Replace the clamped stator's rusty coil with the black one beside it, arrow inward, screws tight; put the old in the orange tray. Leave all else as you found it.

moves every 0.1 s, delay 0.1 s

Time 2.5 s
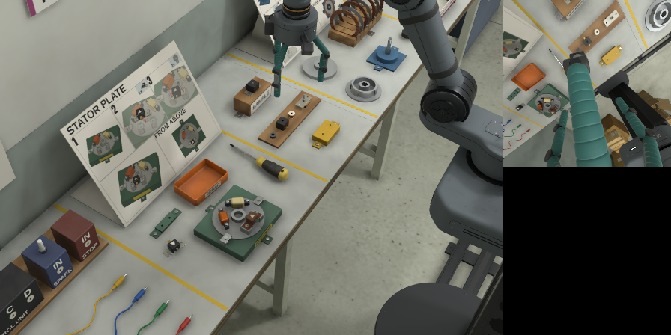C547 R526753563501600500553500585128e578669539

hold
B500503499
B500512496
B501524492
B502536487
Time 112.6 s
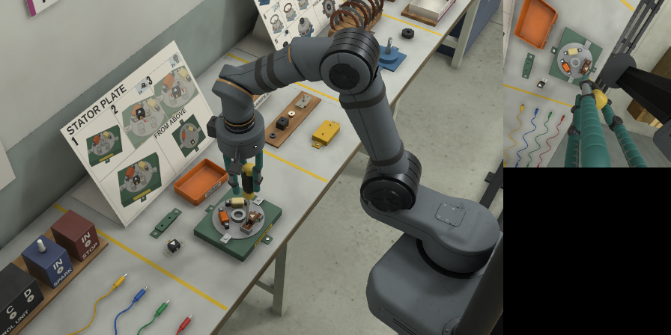C547 R498767489506600506567491574037e542665470

R500502498500444501500
R500501498499443501500
R500501498499443500500
R501501498500444500500
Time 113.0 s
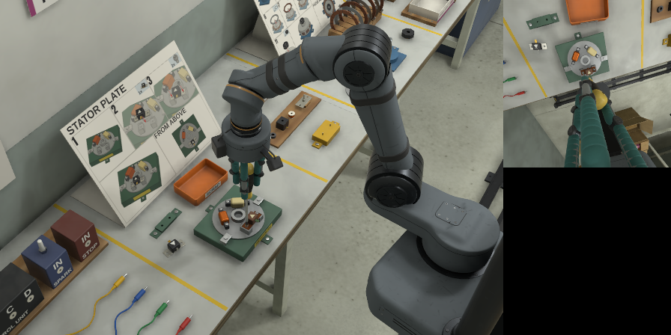C547 R498767488499600508489492599037e547663471

R502501498500444500500
R502501499500444500500
R502501499500445500500
R502501500500445500500
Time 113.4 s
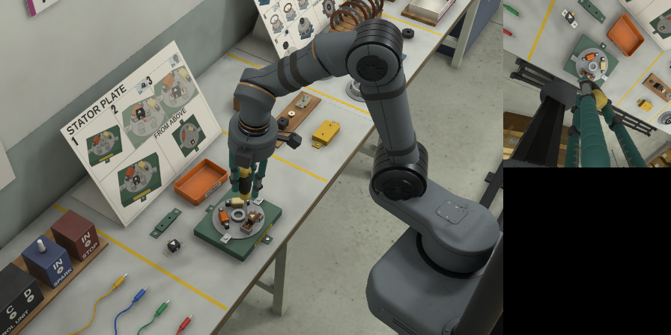C547 R499767488493600505419491559037e553663474

R502501500500444499500
R502501501500444499500
R502501502500444500500
R503501502500445500500
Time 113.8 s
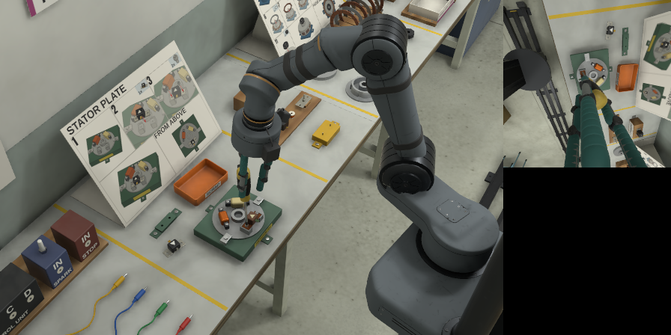C547 R500767488492600498403492479037e555664479

R502501502501448500500
R501501501501467500500
hold
hold
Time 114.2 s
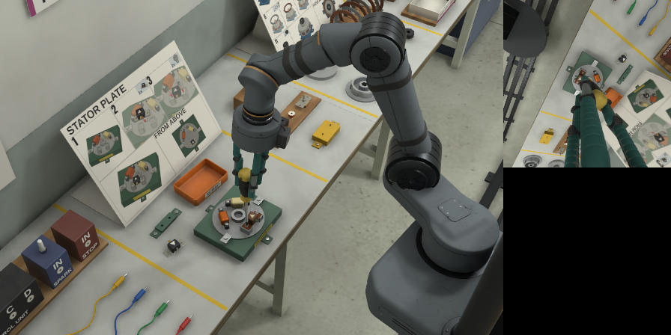C547 R500767489493600494424491435037e555665481

hold
R500501501500500499500
hold
hold
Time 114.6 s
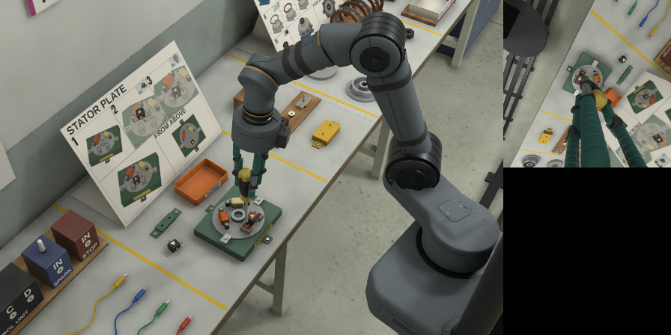C547 R500767489494600494425491435037e555665481

hold
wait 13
R499497499
R497494498500504500500
R497494497500523500500
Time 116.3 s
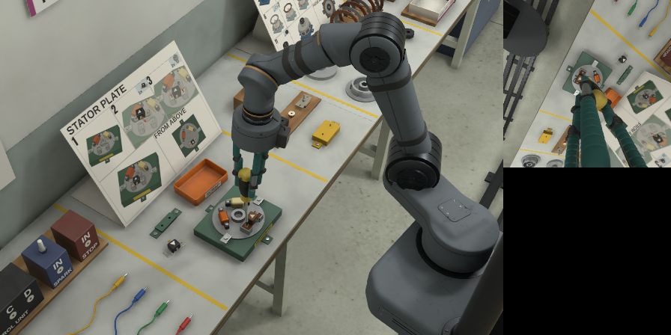C547 R500766489494600494424491436037e555665481

R498497498500544500500
R498499499500553500500
R498500499499554499500
R498500500499555499500
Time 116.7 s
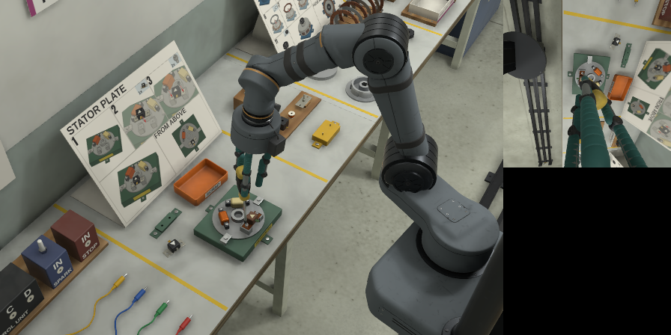C547 R499765488491600499401491493037e555663477

R498500500500555500500
R498500500500555500500
R498500500500555500500
R498500501499555500500
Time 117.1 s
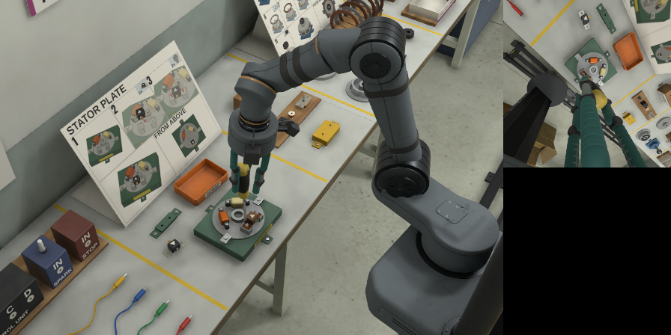C547 R498765488494600505427492568037e552663473

R499500502499555500500
R499500502500555500500
R499500502500555500500
R500500502500555500500
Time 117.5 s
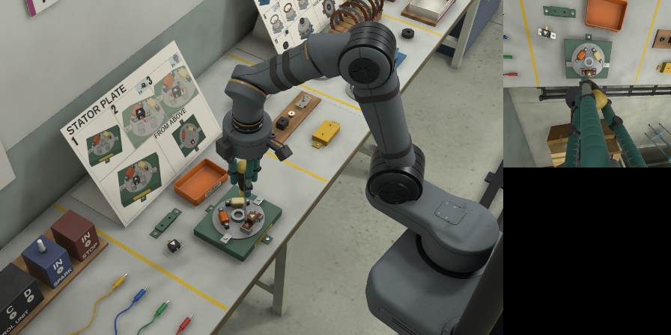C547 R497765489500600508501492600037e547663470

R501500502500555500500
R501500502500555500500
R501500502500555500500
R501500502500555500500
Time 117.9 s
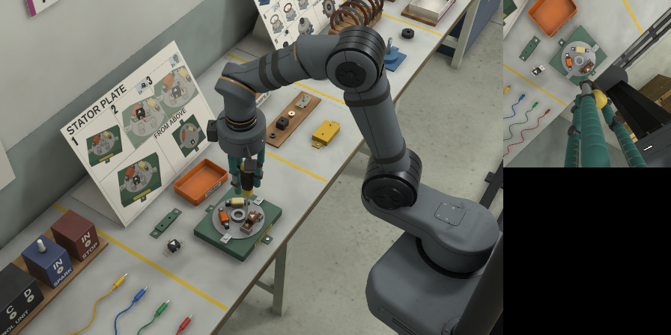C547 R498765489506600505574492566037e542665470

R502500501500555500500
R502500501500554500500
R502500500500554500500
R502500500500555500500
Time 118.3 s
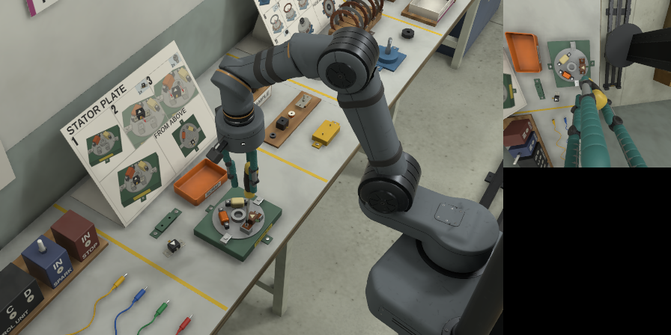C547 R498765490508600499599492491037e540665471

R502499500500555500500
R502499499500555500500
R502500499500551500500
R501504500500532500500
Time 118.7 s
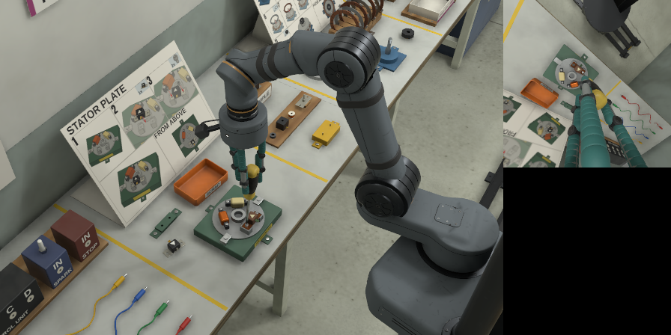C547 R499765490505600493561492421037e542665470

R500507500500507500500
R499506501500478500500
R498502501501456500500
R497502501501446500500
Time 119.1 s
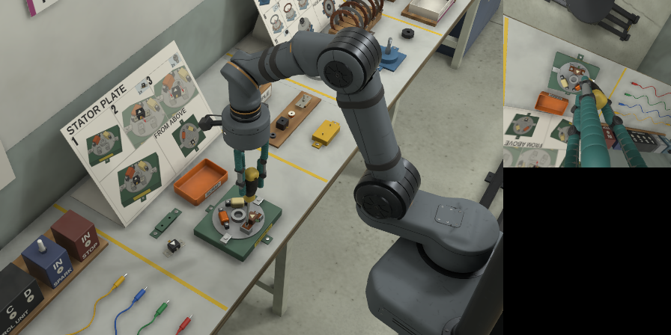C547 R499767490505600493564491424037e540665471

R497502501501444500500
R497502501500443501500
R498502500500443501500
R498502499500444501500
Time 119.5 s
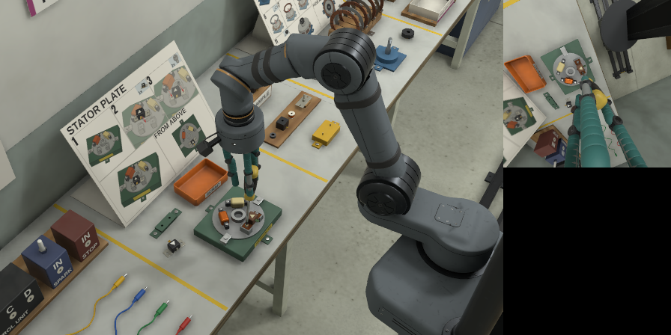C547 R498767490509600499600491496037e540666471

R498502498501444501500
R498502498500443500500
R498502498500443500500
R499502498500443500500
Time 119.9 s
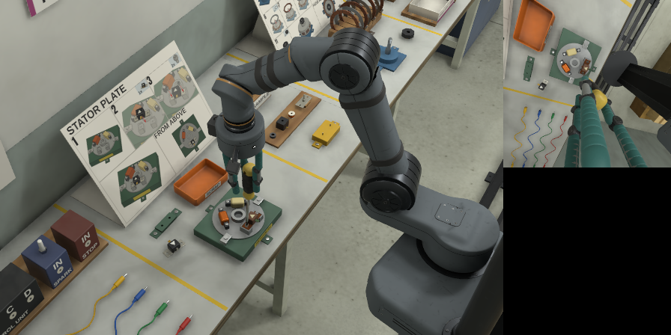C547 R498767489506600506570491570037e542665469

R500502498500443501500
R500502498499444500500
R500501498500444500500
R501501498500443500500
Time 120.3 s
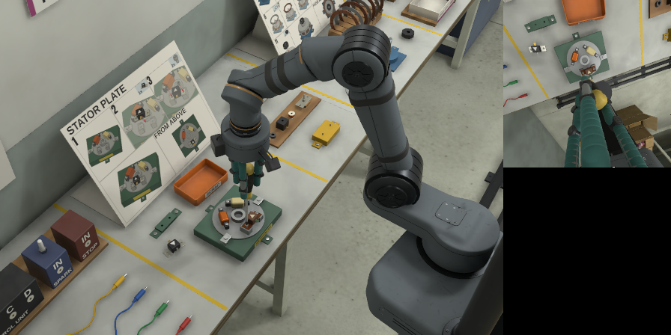C547 R498767488500600508496492600037e548663470

R502501498500443500500
R502501499500444500500
R502501500500445500500
R502501501500445500500
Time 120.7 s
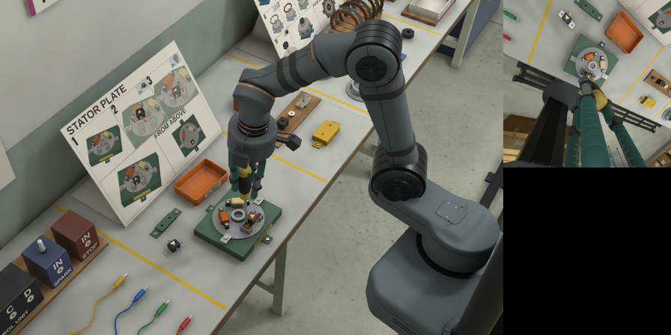C547 R499767488493600506423491563037e553663474

R502501501500444499500
R502501501500444499500
R502501502501444500500
R503501502501445500500
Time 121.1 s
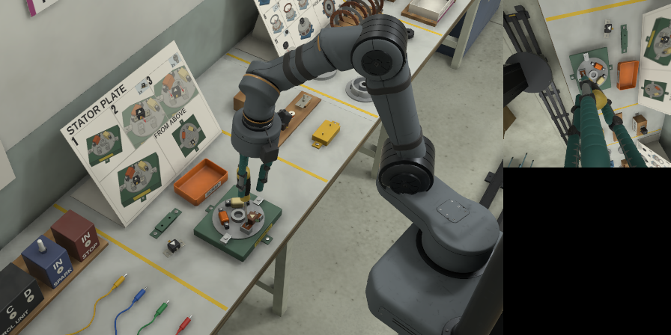C547 R499767488492600498401492485037e555664479

R502501503501449500500
R501501502500468500500
R500501501500488499500
hold
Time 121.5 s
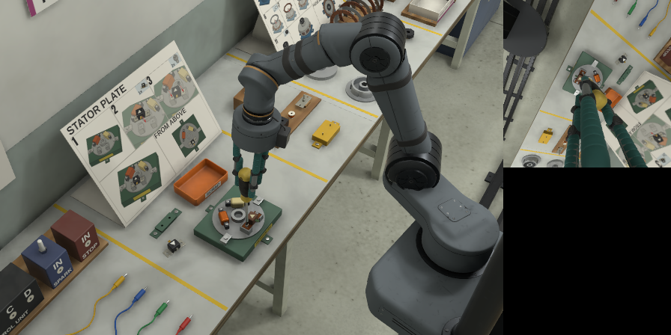C547 R500767489493600493427491432037e555665481

hold
hold
R501501501500500500500
hold
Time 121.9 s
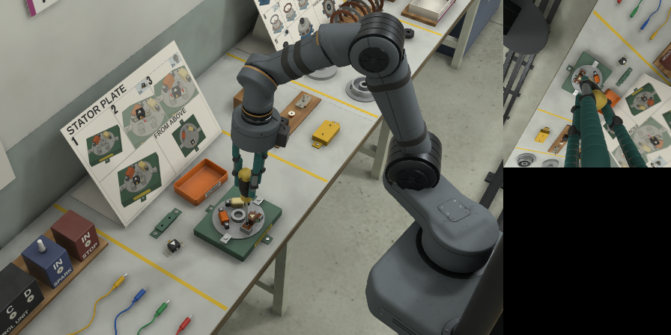C547 R500767489494600494427491432037e555665481

hold
R500501500
hold
hold
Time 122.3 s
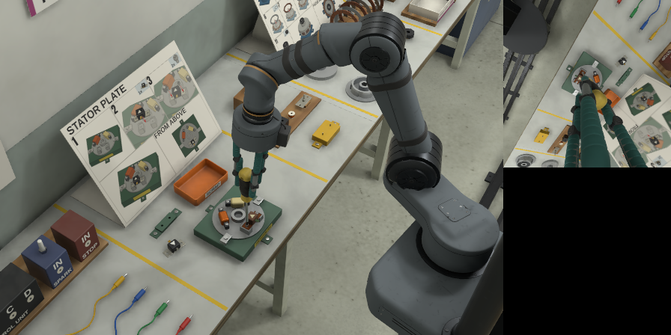C547 R500767489493600494427491432037e555665481

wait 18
R500500500
R500494500
R499487500
R500480504501504501500
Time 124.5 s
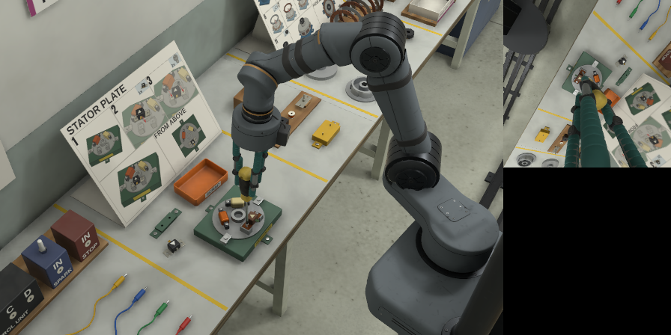C547 R500764489494600494427491432037e556664481

R501479509501511502500
R502487523501523505500
R503497536501535508500
R505502545499542512500
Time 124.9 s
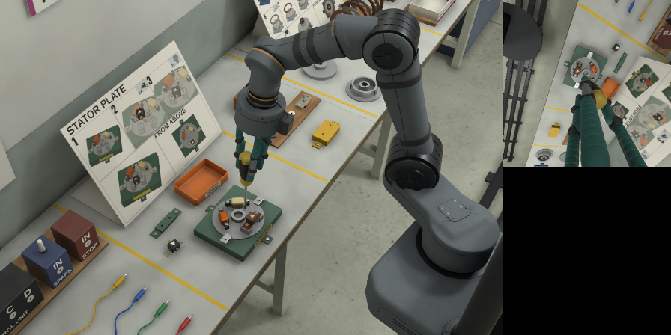C547 R500759498486599499410486459037e562662482

R507502550497545514500
R509502552493545516500
R510504554491544518500
R511506555488544519500
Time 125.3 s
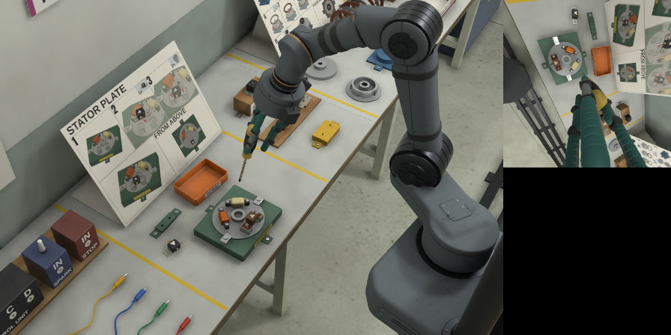C547 R503761520465593506410464524037e572662488

R511507554486543519500
R511508553485542519500
R511509551484541519500
R510510548482539520500e522518532
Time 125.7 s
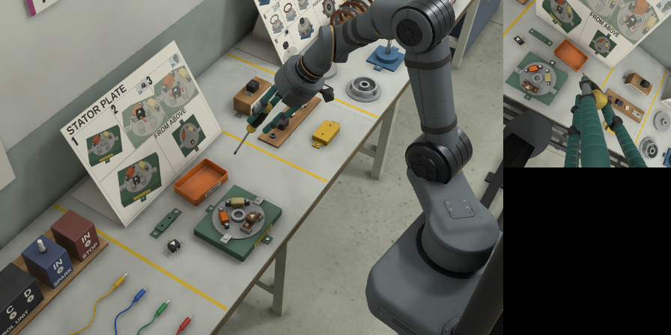C547 R507764542447583514455458579037e579665500

R509510545481537520500
R508511537481536521500
R507512528480535522500
R507513515479534522500
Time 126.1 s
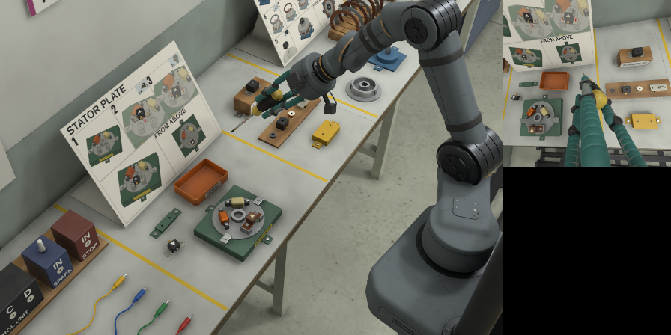C547 R510770558434571524515481597037e586674510

R507512501479533522500
R506513491479532523500
R505516485478532525500
R505518484477532527500
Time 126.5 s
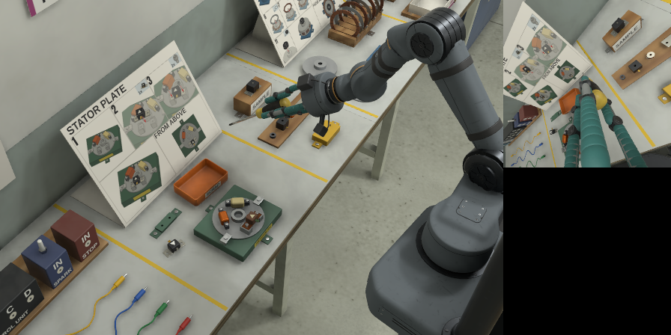C547 R513775557427557538559525577037e588682509

R504519484477531529500e475525498
R502519484477530530500
R499520484477527532500
R498524485477524534500
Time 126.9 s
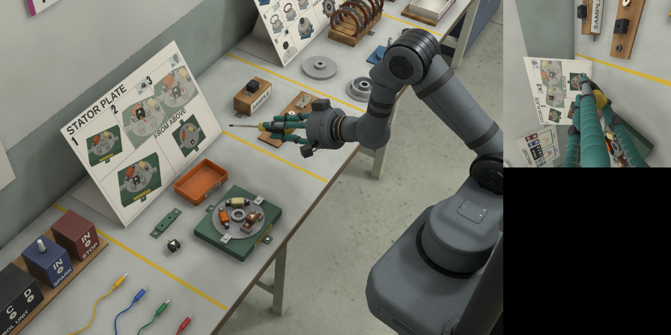C547 R515784550426540554561573530037e576696506

R499533488477521536500
R498541490479517534500
R498544493484511526500
R499541495490506517500
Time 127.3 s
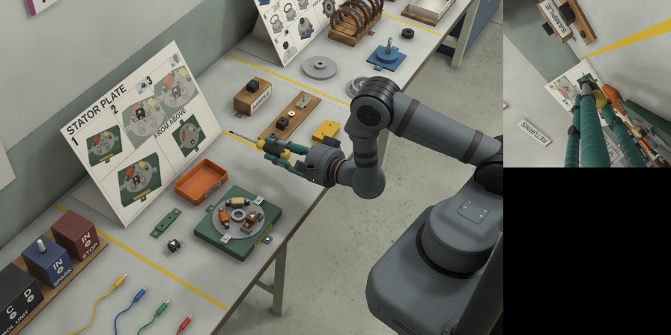C547 R514800546426522563522597492037e563725502

R500531498495503508500
R500520499
R499511500e502508498
R500506500
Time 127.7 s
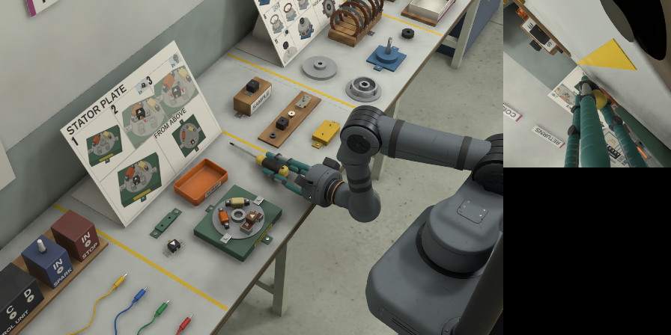C547 R514811545426520564515598487037e562738501

hold
R500500500
hold
hold
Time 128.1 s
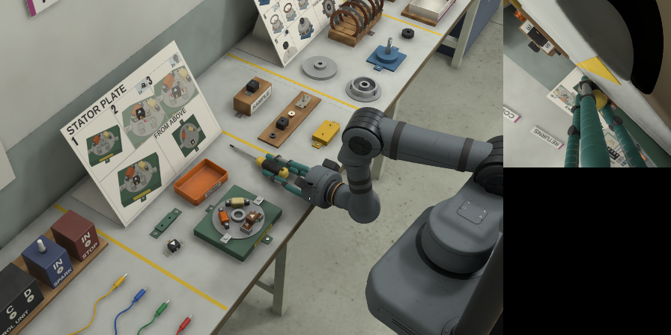C547 R514811545426520564515598487037e563738501

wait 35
R500500500500500500510
R500500500500500500509
hold
hold
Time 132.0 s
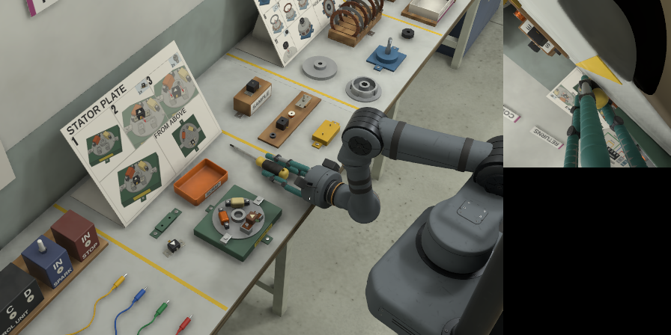C547 R514811545426520564515598487046e563738501

R500499500500500500510
R500495500
R500489500
R500482500
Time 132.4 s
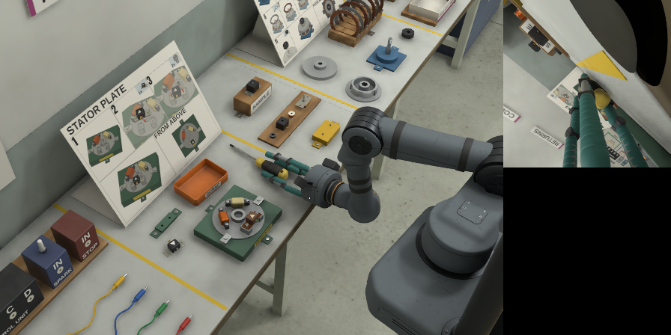C547 R514809545426520564515598487054e563735501

R500476500
R500471500500499500500
R499468500500497497500
R499467500499493491500
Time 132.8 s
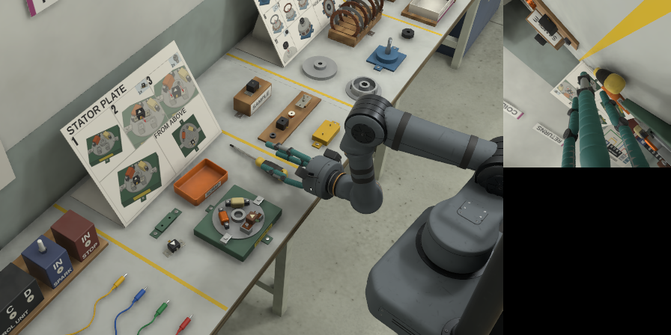C547 R514799545426521563516598486056e564722502

R498470499497487486500
R498481498496479484500
R499493497495473484488
R500499497496468486500
